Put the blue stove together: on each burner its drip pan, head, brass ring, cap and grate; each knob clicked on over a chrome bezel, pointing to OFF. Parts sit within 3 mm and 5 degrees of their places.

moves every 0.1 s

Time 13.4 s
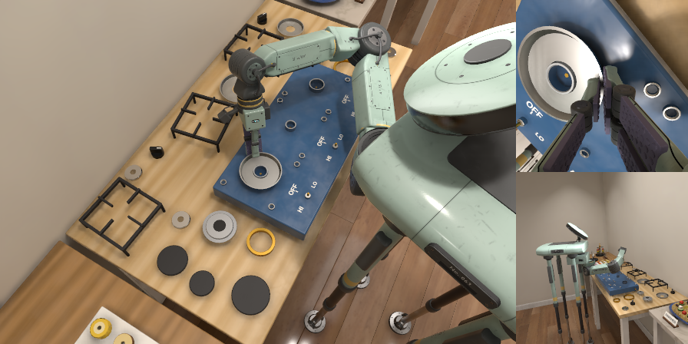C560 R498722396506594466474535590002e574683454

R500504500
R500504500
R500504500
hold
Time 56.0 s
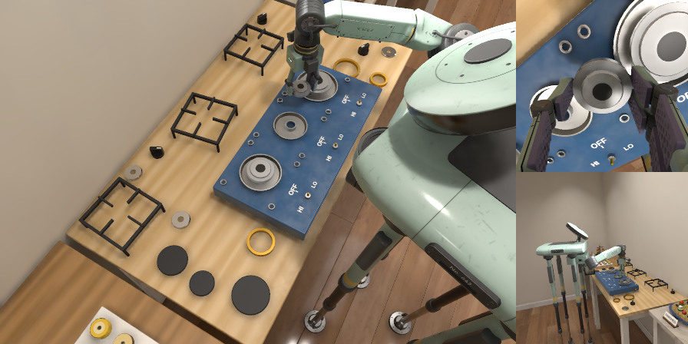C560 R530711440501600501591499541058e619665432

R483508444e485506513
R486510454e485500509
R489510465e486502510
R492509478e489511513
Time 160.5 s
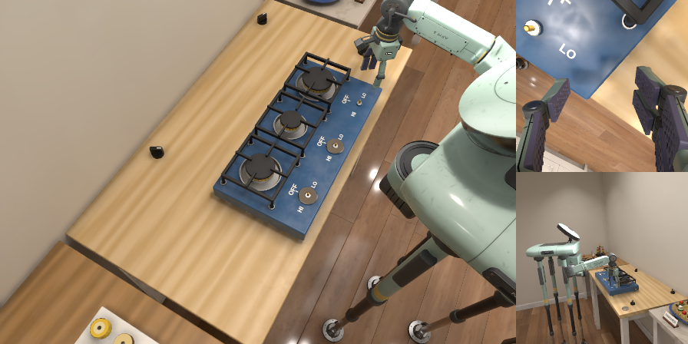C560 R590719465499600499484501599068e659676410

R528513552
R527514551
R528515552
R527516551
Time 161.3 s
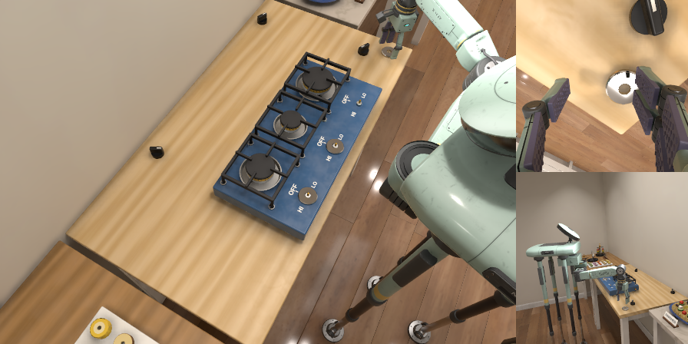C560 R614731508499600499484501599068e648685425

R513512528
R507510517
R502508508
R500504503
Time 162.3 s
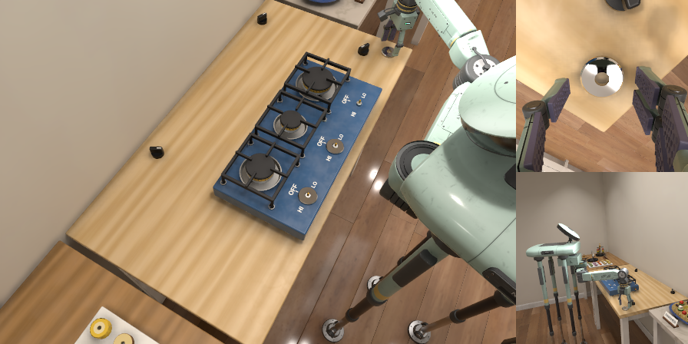C560 R617735514500600500484500599068e644688429

R499513500
R500514500
R500510500
R500505500
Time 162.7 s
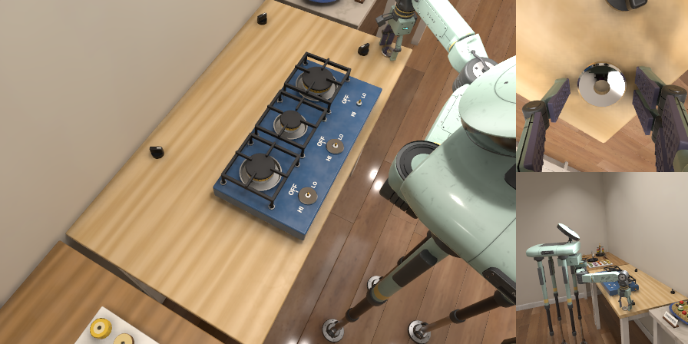C560 R617740514500600500484500599068e644690429

hold
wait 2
R500500500500500500478
hold
hold
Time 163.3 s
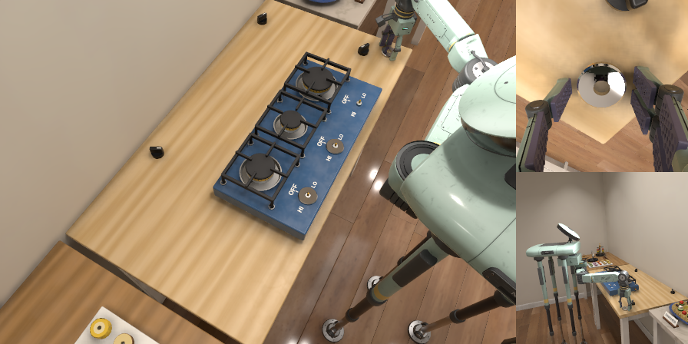C560 R617740514500600500484500599061e644691429

hold
hold
hold
hold
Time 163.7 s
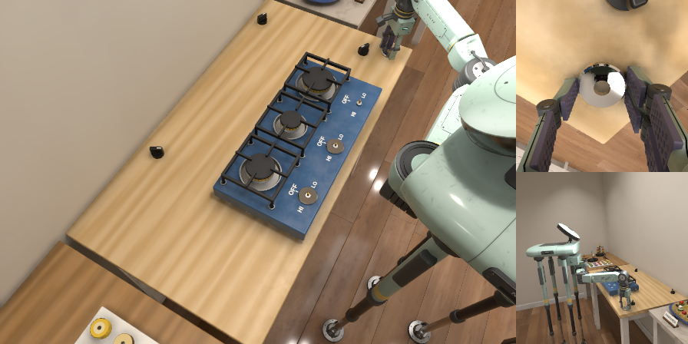C560 R617740514500600500484500599050e644691429

R500500500500500500494
R500497499
R499493499
R496487492
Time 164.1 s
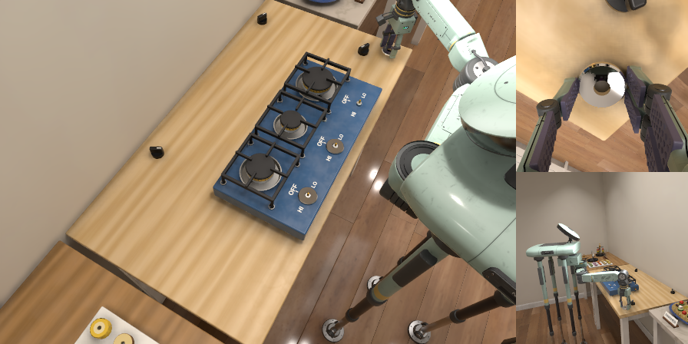C560 R616738514500600500484500599050e644690429

R489481481
R482478468
R476479457
R473481450
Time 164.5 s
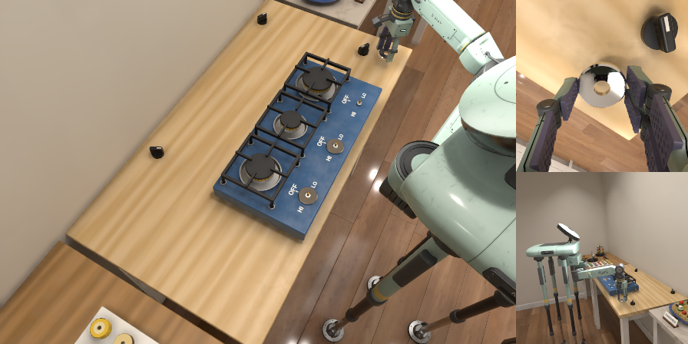C560 R608729498500600501484499599050e651685422

R471480447
R470480446
R470481446
R471483446
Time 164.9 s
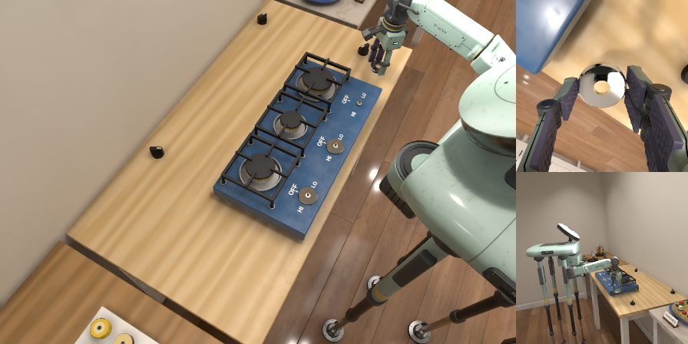C560 R595721475500600501484499599050e658679413

R470484446
R470486447
R471489449
R474494454
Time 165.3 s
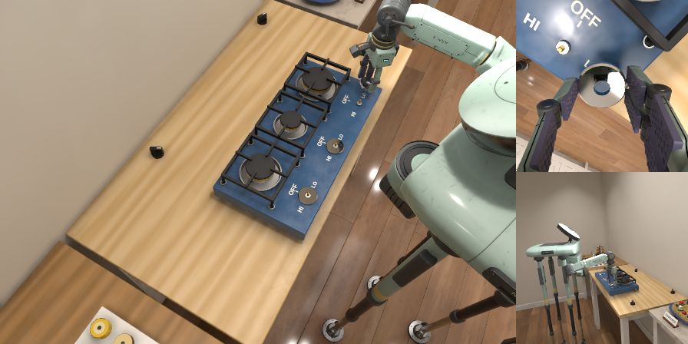C560 R582716452500600501484499599050e659673408

R479499463
R485503473
R492505485
R496505494
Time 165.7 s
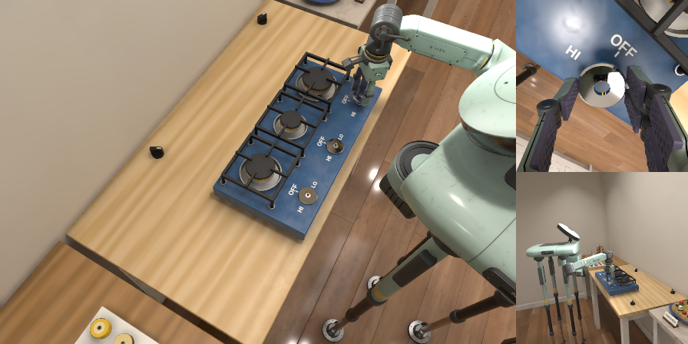C560 R577717442500600500484500599050e659672407

hold
hold
hold
R500501500
R500503500
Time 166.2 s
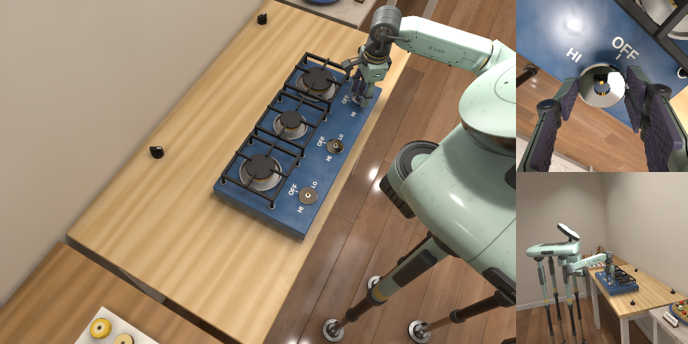C560 R577718442500600500484500599050e659672407

R500504500
R500504500
R500505500
R500505500
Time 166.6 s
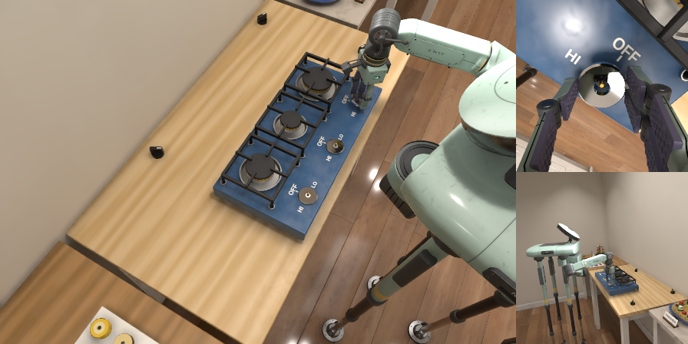C560 R577720442500600500484500599050e659673408

R500505500
R500505500
R500505500
R500504500
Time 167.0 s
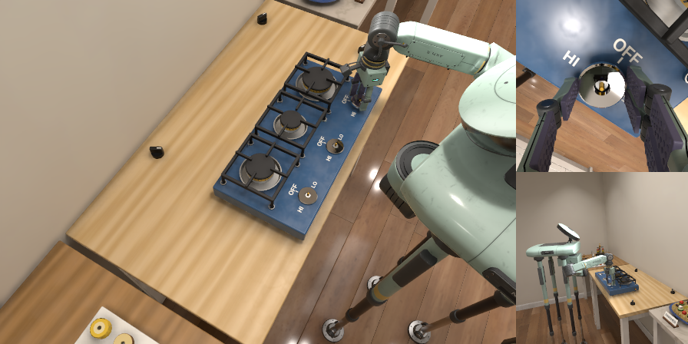C560 R577722442500600500484500599050e660674408

R500505500
R500505500
R500505500
R500505500
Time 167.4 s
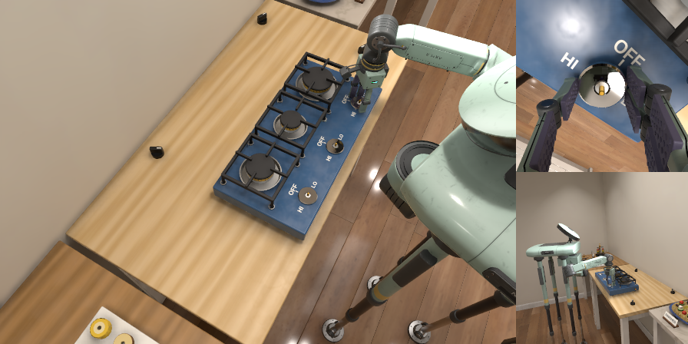C560 R577724442500600500484500599050e660675408

R500503500
hold
hold
R500500500500500500514
hold
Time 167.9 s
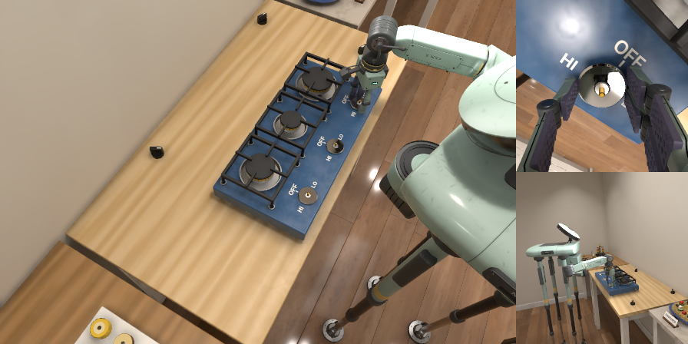C560 R577725442500600500484500599050e660675408

hold
hold
hold
hold
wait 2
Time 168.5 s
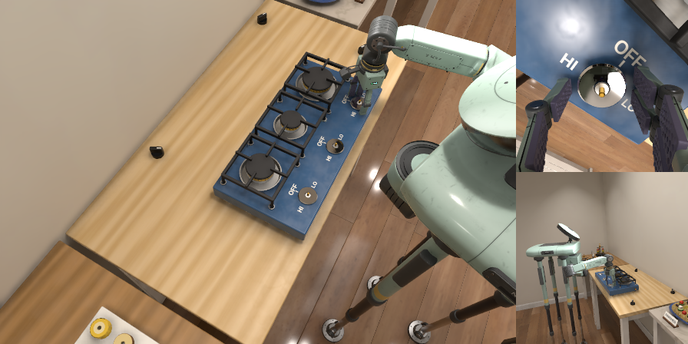C560 R577725442500600500484500599064e660675408

R500494501
R501486502
R502473506500499500500
R503463513500498500500
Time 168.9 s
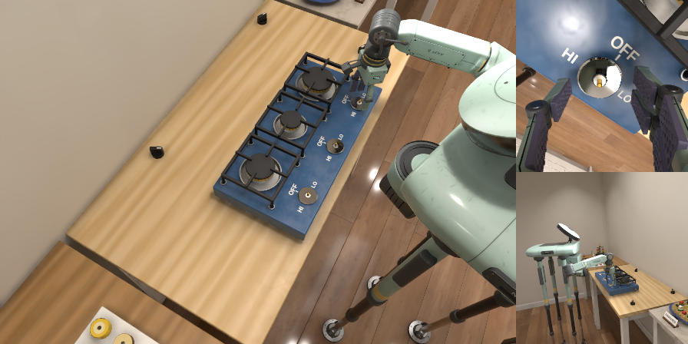C560 R577719443500600500483500599064e659673408

R506464527500496500500
R509474541500494500500
R512491553500493500500e487502517
R514506559500492499500e486508520
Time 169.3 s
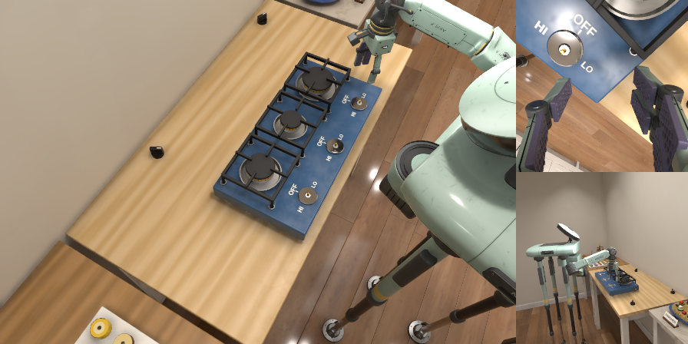C560 R581707460499600500475500597064e654671413

R515516561500491499500e486514522
R515522560501491500500e485516523
R515524560501492500500
R514524560501492499500
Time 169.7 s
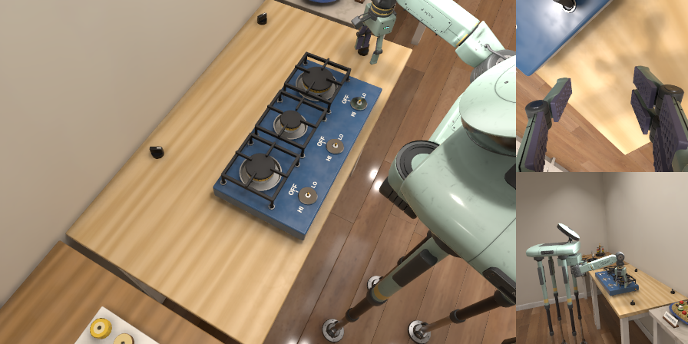C560 R587715486499600499463501593064e647677423

R513523559501491499500
R513522555502492500500
R511520546502494500500
R509518536502495499500
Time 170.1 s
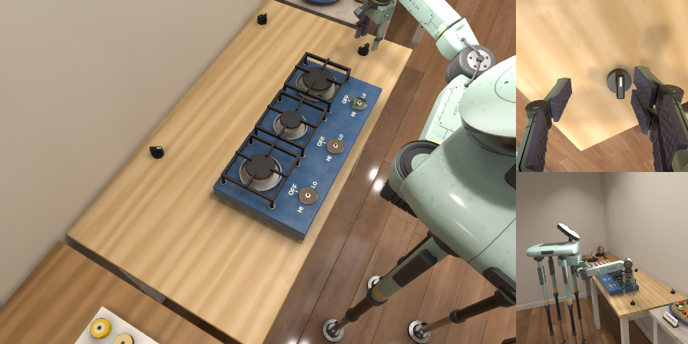C560 R593724509499600499453501588064e636683433

R505514522
R503510511501498499500
hold
R501502501501500500500
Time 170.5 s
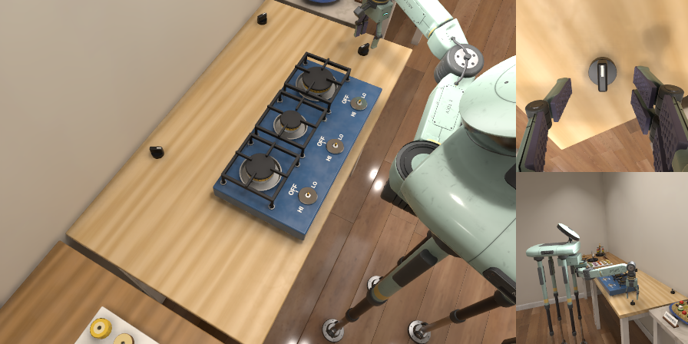C560 R594728515500600499450501586064e632685436

hold
hold
R499505500500499500465
R499510500
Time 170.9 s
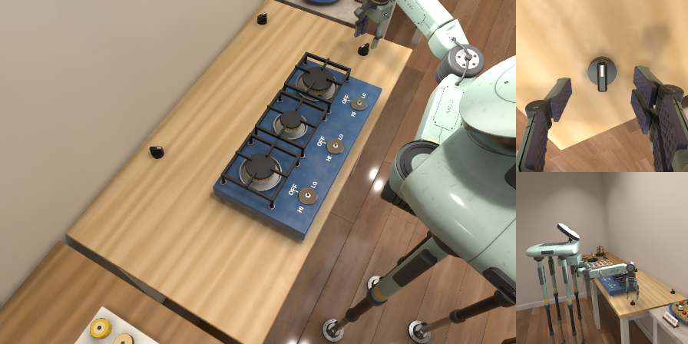C560 R594729515500600500449500586064e632686435

R500516500500498500500
R500518500
R500516500
R500510500
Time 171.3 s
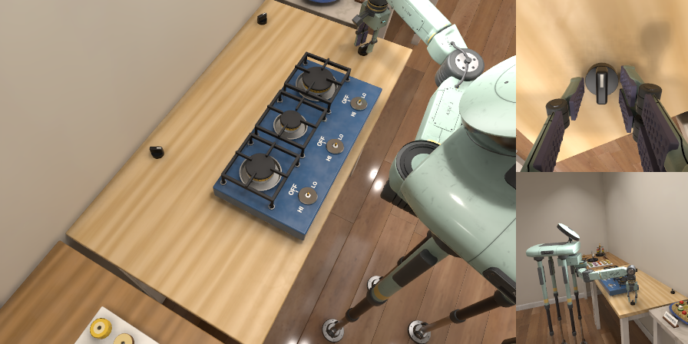C560 R594736515500600500448500585033e634689435

R500504500
hold
hold
R500500500500500500471
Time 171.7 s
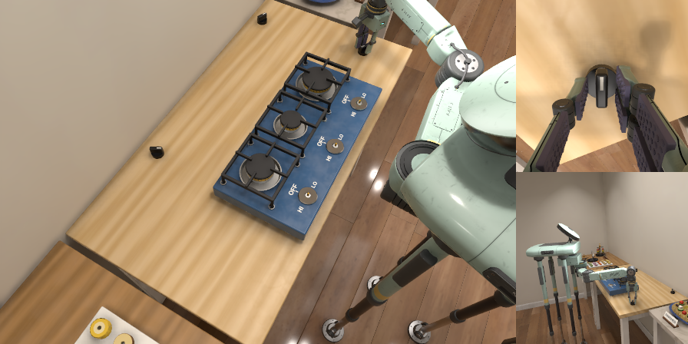C560 R594737515500600500448500585029e634690435

hold
hold
hold
hold
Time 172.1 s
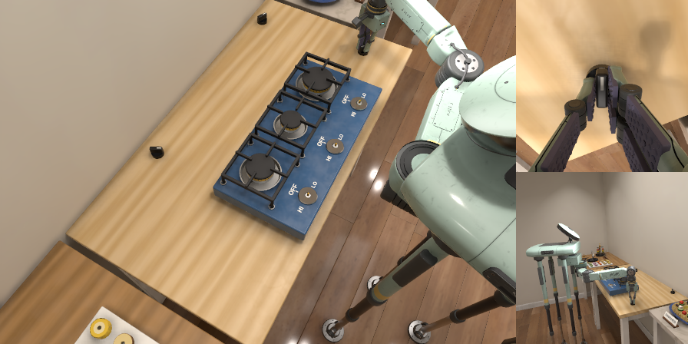C560 R594737515500600500448500585012e634690435

hold
hold
hold
R500498500
